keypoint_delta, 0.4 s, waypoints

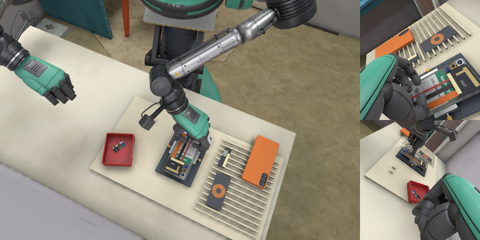R -281 592 356, 18 98 -9, 88 -20 -43, 0, tips 21 44 80, 18 47 124, 6 44 74, -10 40 67, -23 39 60. L 40 677 251, -6 99 -14, -91 0 42, 6, tips 18 -32 106, 18 -63 108, 6 -43 74, -10 -40 66, -21 -39 60. Base. Camera 720, 2 90 44, 100 -2 0

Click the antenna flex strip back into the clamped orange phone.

R500500500t500500500i500501501m500500500r500500500l500500500 L500501497503501498495501502t500496500i500505500m500500500r499500500l500500500
